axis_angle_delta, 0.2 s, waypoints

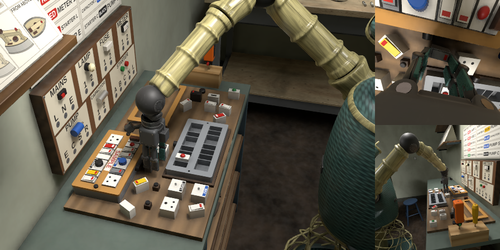R 717 111 65, 0 0 -100, -7 -100 0, 43. Camera 329 1011 965, 23 -75 -62, -96 -29 -1

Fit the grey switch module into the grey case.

position: -0.1 0.0 0.7; gripper: 3.0
